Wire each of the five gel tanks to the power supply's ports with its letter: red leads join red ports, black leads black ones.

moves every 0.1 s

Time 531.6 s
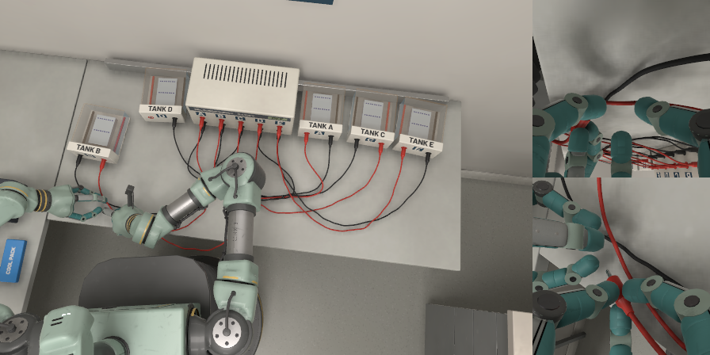C575 R388801301435571528566571474008t500489646i511504645m488506646e486743317 L375799311561578514447528580027t500521647i520489647m482490647e291752251

R520476530507524504500e507506498 L525452538511516511500
R522485539507526505500e509511497 L535458546512517512500t500499500i498501499
R521491544507527505500 L539465552512517512500
R519495546507527505500 L540471556512517512500
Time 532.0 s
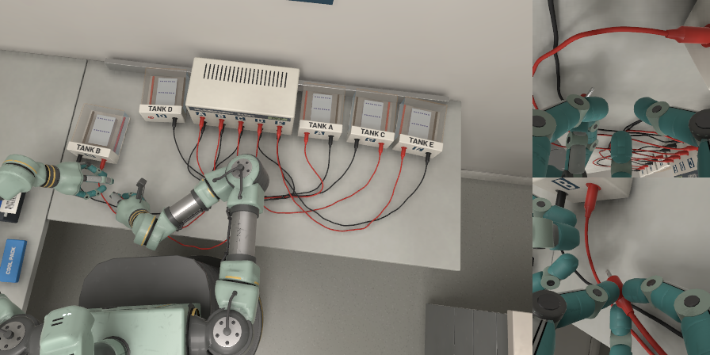C575 R394794314443564551552576462008t500489646i511504645m488506646e489745316 L384786326553584513461511591025t500520647i518490647m482490647e300749269

R518495547508527505500 L539476559512517512500
R517496547508527505500 L538479560513517512500
R517496547508526505500 L538482561513517512500
R516496547507526505500 L537485562513518512500
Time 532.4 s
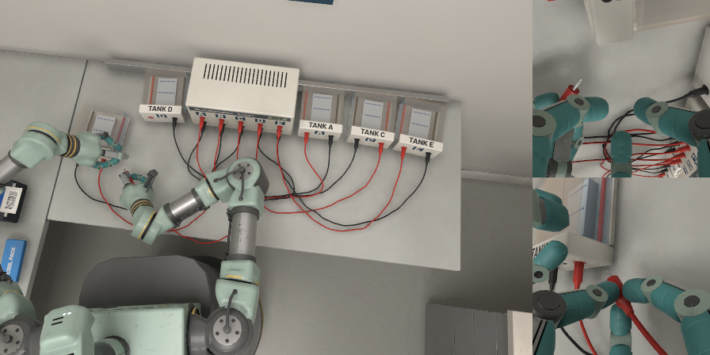C575 R399793329456557569537582456008t500489646i511504645m488506646e489749315 L394780344545588515478495597025t500520647i518490647m482490647e315745288

R516496548507526504500 L537487563513518512500
R515497549507527504500 L535490564512517512500
R514498549507527504500 L534494565513517512500
R513499549508527505500 L532497566513517512500
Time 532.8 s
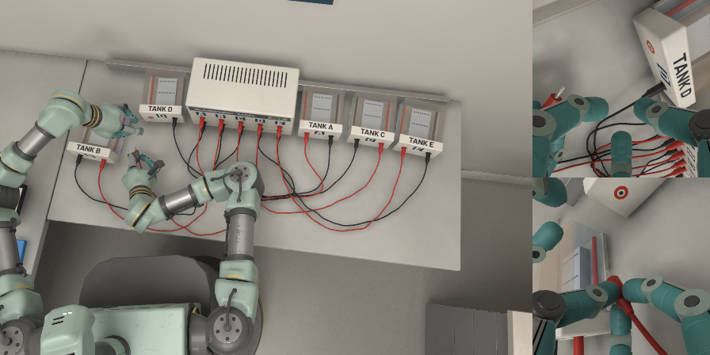C575 R403793343473551581522586453008t500490646i511504645m488506646e486754314 L403778362538591517495483598025t500520647i518490647m482490647e334741301

R512502548508527505500 L531501566513517511500
R511507547508526505500 L529506564513517511500
R508515542507523504500 L525515556512516511500
R506521536506520503500 L519522545511513510500
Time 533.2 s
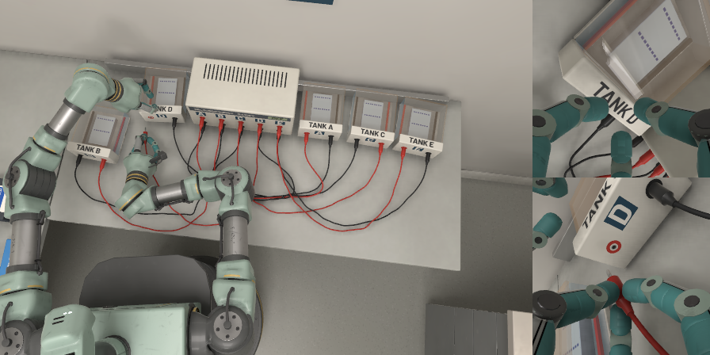C575 R407795360496543590504590457008t500490646i511504645m488506646e480760312 L412780384530593523518471594025t500520647i518490647m482490647e358738309

R504519524504513502500 L512525528508509507500
L506523514505505504500
R501504504501503501500 L501519504
L500515500
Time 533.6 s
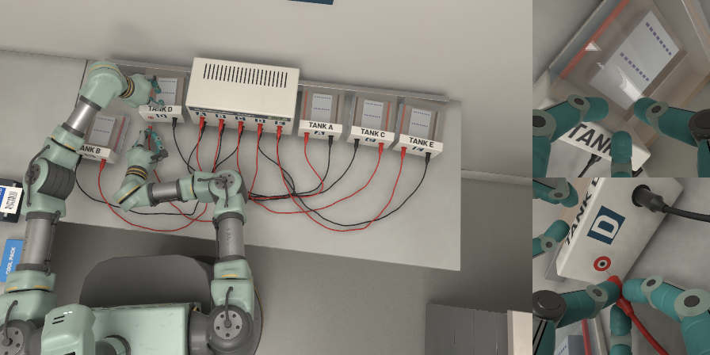C575 R408799364503541591499591459008t500490646i511504645m488506646e475763311 L414786390527593525525468591025t500520647i518490647m482490647e369739311

hold
L500505498m500499500
hold
Lm499496501
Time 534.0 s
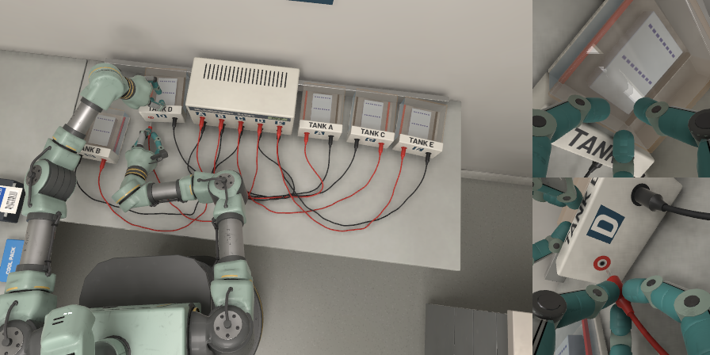C575 R408799364503541591498591459008t500490646i511504645m488506646e475763311 L414788390527593526525467591023t500520647i517491646m483492646e369740310

Li501499501
Li501498501m499495501
R500498500 L500502498
R500497503498500500500 L500505498i502498501m499494501
R500497506497499500500 L500508498
R501496507496498500500 L500509498i503498502
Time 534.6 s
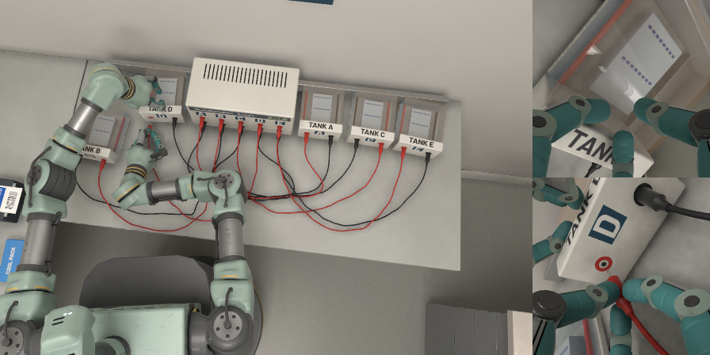C575 R408799365503542591498591458008t500490646i511504645m488506646e475762311 L414788390527592526525467591023t500520647i516491645m483492646e369741310

R501497508495498500500 Lm499493502
R501497508 Li504497503
R501498508 Li505496503m498492502
R501498507 Li506496504m498491503
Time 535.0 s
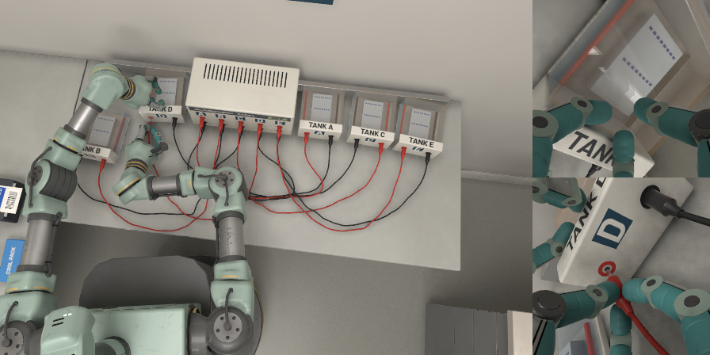C575 R408799368502546589499589454008t500490646i511504645m488506646e476760312 L414789390527592526524467591021t500520647i515492645m483492646e369741310

R501499507 Li507495504
R501499507 L500507497m498490502
R501499507 Li508495504m498490502
R501499507 Li509494504m497489502
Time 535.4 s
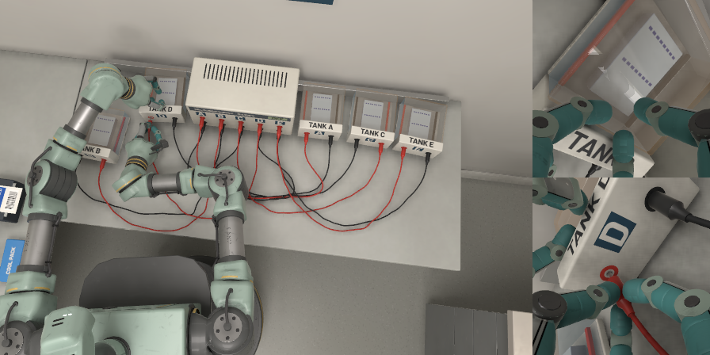C575 R408799369502546589499589454007t500490645i511504645m488507646e476759312 L414789390527592527524467591021t500520647i515491645m483492646e369741310

R501499508
Li510493505m497488503
R502498506 Li511493505
Lm497487503
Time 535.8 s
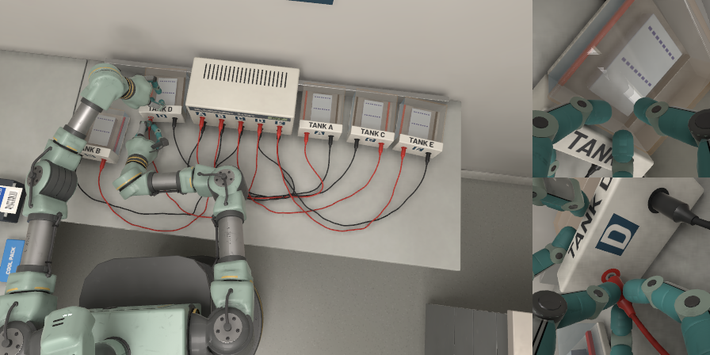C575 R408799371501546589499589454007t500491645i511504645m488507646e475758313 L414789390527592527524466591021t500520647i515491645m483492646e370741310

Li512493505
Li513492505m496486502
hold
Rt500506497i489495494m511493494 L500508497i514492506m496486503
Rt500502499i496498498m504498498 Lm495486503
R501499502t500499500i501500500m499500500 L499509498i514492505m495486503
R501499501t500498500i502501500m498501500 Li515492505
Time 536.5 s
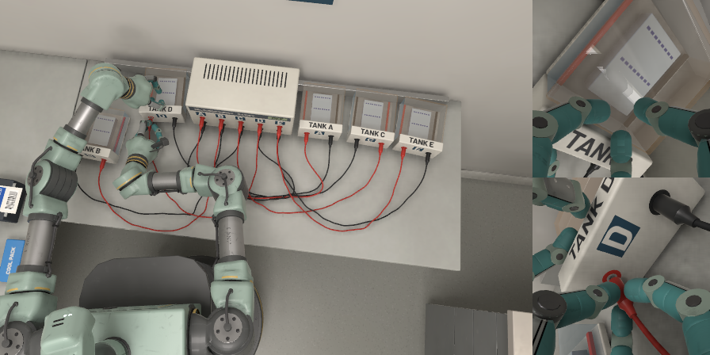C575 R408799371502546589499589454010t500490645i512505646m487508646e476758313 L415788390527592527524466591022t500520647i516490646m484490646e370740310

R500499499t500496500i502501500m498501500 Lm494486503
R499498495502501500500t500497500 L499510498i516492505
R498497491503501500500t500498501i499501501e497502499
R498497488505501500500t500504499i493498497m507495496 Li517493505m494487503
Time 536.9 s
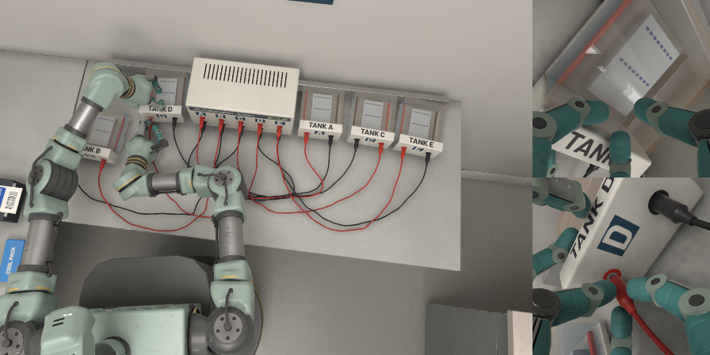C575 R408798370502544590499590456014t500487645i513506646m485509646e475759312 L415788391528592527524467591023t500520647i515489646m483489646e370740311

R499498488505501500500t500512495i483492491m517490490 Li518493505
R499499490504501500500t500520488i475487481m526485481 Lm493487503
Rt500517489i477488482m523487483 Li518493505
Rt500513492i480489485m519490486 Li519494506
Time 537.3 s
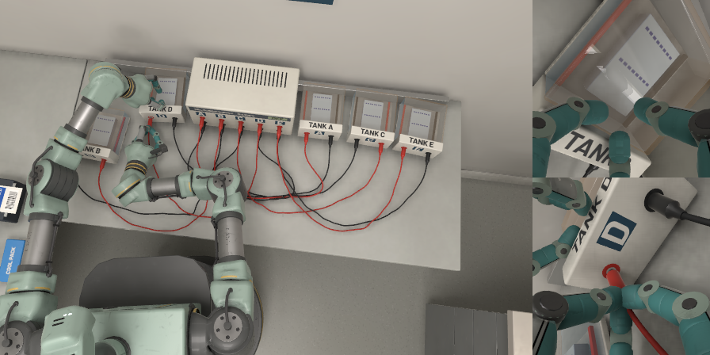C575 R408798368503541591498591459000t500495642i506503642m494503642e475760312 L415788391528592526524467591024t500520647i516489646m484489646e370740311

R500499498t500512493i483490487m517491488 Lm492488504
R500499500t500495503i502501502m497502503 Li520494506
R501499502t500506497i488493493m511494494
R502498507t500508496i487492491m512493492 Li520494506m491489504
